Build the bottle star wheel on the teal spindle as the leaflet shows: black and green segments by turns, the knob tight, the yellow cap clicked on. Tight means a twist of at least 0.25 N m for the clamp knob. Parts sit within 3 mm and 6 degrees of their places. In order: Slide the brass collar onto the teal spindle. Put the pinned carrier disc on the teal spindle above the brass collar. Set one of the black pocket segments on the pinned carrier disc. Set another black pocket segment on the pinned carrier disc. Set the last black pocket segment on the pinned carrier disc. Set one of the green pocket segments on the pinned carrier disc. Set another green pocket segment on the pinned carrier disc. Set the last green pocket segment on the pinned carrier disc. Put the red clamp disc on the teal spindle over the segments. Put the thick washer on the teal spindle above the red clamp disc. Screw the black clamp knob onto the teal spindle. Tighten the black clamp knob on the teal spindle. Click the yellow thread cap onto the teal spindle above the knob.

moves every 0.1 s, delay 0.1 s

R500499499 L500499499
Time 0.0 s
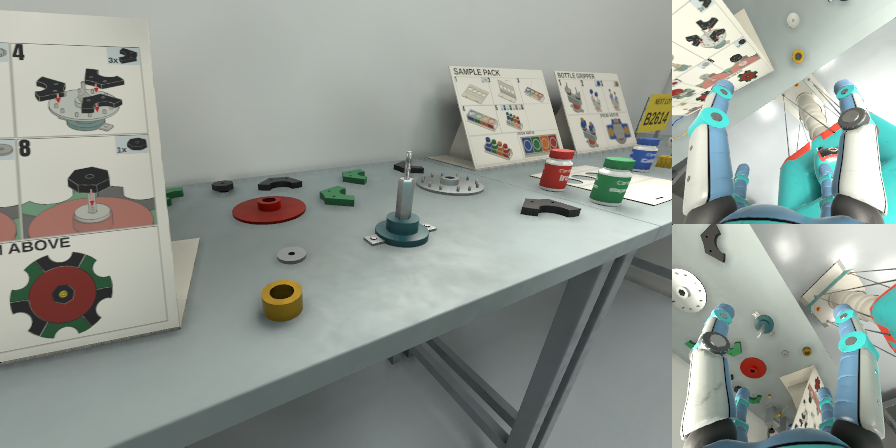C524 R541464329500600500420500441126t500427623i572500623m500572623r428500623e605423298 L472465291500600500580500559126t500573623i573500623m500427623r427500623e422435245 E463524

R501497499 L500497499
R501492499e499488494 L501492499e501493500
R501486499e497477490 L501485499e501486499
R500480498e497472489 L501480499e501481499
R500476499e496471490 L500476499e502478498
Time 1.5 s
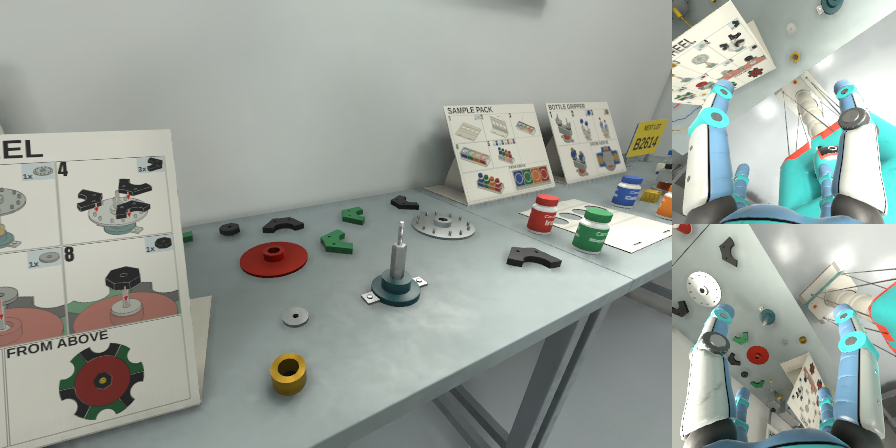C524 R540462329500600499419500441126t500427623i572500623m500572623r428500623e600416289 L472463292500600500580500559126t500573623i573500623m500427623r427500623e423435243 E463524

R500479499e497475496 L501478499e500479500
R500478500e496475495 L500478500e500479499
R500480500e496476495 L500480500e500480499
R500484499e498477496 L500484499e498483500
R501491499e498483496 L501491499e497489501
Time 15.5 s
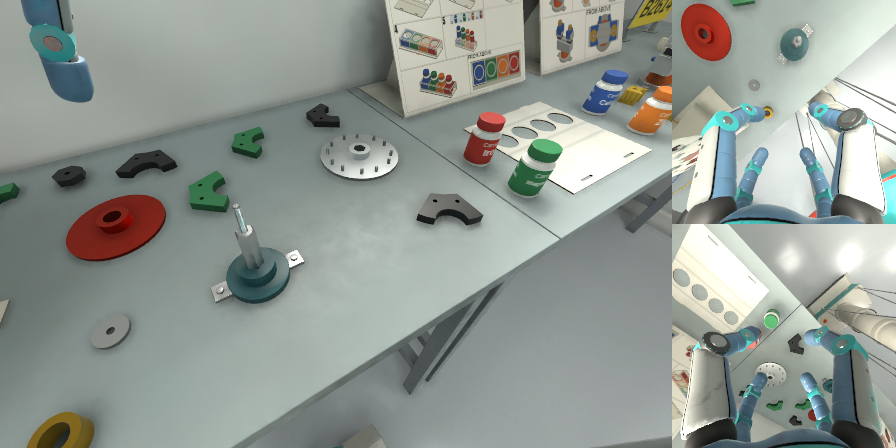C547 R581508337500600500413500451065t500459623i537500623m500537623r463500623e627429284 L459516278500600501587500549064t500542624i536500624m500464624r464500624e394454250 E471547

R459527521501499500500t500511497i479500494m500479494r521500494e496578551 L482547483t500489497i480500494m500520494r520500494
R457525521t500502500i497500500m500497500r503500500e483572547 L482547483t500497500i499500500m500502500r501500500
R456524521500498500500t500511498i489500497m500489497r511500497e473559542 L482547483t500490498i492500498m500508498r508500498
R456525520500498500500t500499502i510500503m500510503r490500503 L482548483500499500500t500500501i509500502m500490502r491500502
R456525519t500498501 L482548483
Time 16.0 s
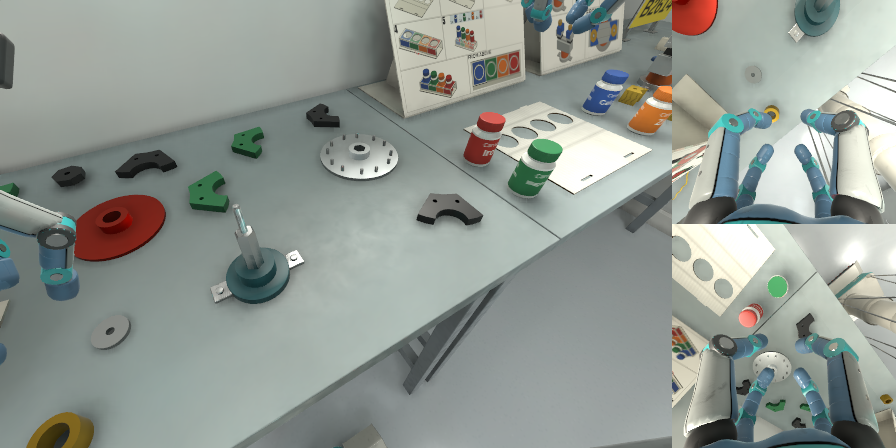C547 R558523349500600499415500448041t500470622i524500621m500524621r476500621e622466309 L449542270500600500587500550043t500531622i526500621m500475621r474500621e385470243 E471547

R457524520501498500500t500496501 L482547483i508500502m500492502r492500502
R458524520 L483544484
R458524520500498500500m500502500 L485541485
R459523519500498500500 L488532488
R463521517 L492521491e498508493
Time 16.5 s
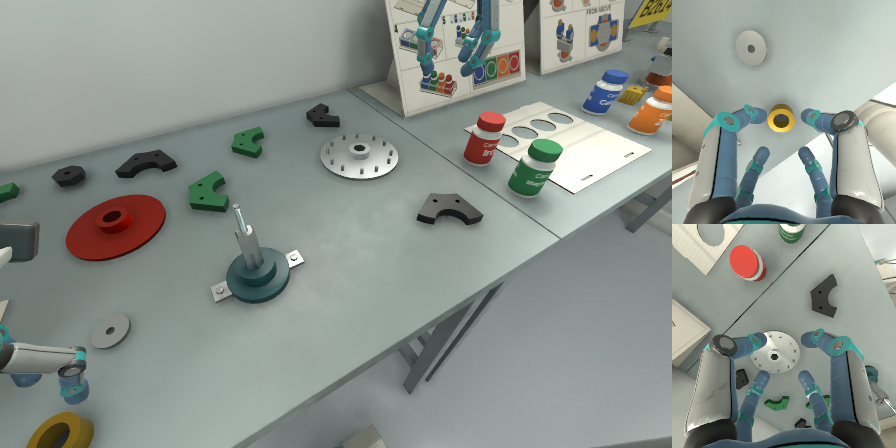C547 R535537360500600499416500445054t500466623i533500624m500534623r467500623e600484324 L440567261500600500586500551053t500533623i533500623m500467623r467500623e380485233 E471547

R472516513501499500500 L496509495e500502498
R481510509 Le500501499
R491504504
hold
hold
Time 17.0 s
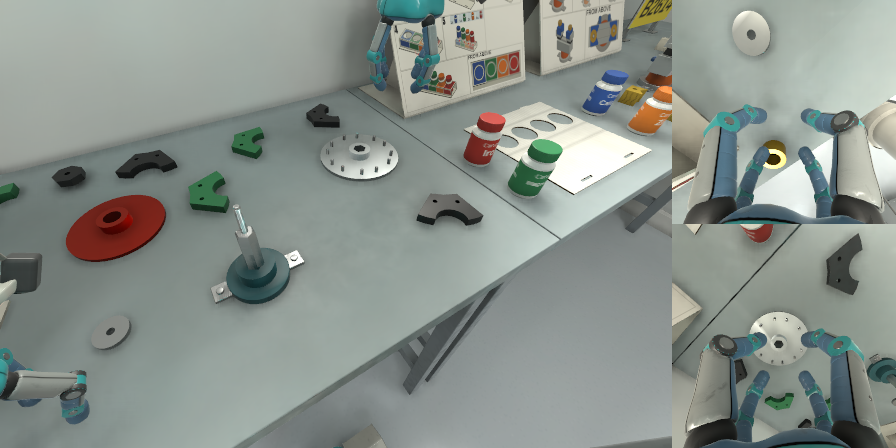C547 R523544366500600500417500444054t500466623i533500624m500534623r467500624e585489328 L439571260500600500586499551053t500533623i533500623m500467623r467500623e379487230 E471547

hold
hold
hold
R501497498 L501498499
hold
